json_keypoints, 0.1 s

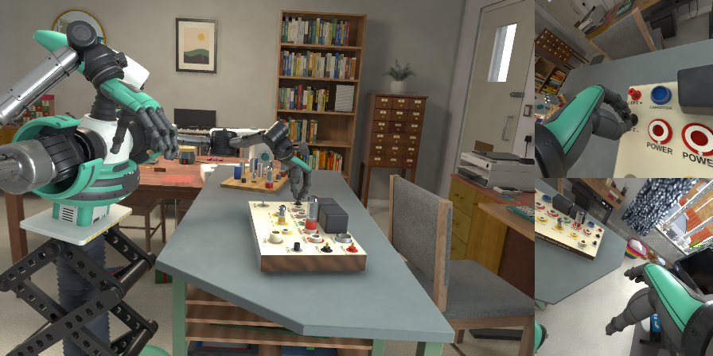R 341 -327 289, 1 0 -100, 100 0 1, 96, tips 15 -12 123, 21 106 124, 4 106 125, -13 107 122, -28 104 102. L 618 181 83, -1 -1 -100, -64 -76 1, 10, tips 15 -36 124, 24 -60 125, 6 -61 125, -10 -43 55, -22 -42 51. Base. Camera 684 -1038 433, -13 96 -24, 99 15 5
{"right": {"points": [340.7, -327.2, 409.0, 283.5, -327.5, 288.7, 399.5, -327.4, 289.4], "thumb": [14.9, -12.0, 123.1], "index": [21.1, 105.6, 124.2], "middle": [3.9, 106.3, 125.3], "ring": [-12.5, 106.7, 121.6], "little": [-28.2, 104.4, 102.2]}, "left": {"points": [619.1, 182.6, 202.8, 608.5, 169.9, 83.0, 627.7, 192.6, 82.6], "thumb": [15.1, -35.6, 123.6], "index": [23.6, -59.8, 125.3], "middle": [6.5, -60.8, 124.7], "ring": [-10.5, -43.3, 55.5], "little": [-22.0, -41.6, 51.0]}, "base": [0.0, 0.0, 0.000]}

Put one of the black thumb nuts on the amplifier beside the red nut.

{"right": {"points": [340.6, -327.2, 409.3, 283.3, -327.6, 288.9, 399.3, -327.5, 289.7]}, "left": {"points": [619.1, 182.5, 197.4, 611.7, 173.5, 77.6, 624.6, 188.8, 77.3], "thumb": [16.9, -53.3, 117.0], "index": [21.8, -50.5, 122.2], "middle": [6.1, -52.7, 120.9], "ring": [-10.7, -43.6, 55.2], "little": [-21.5, -41.5, 51.0]}}
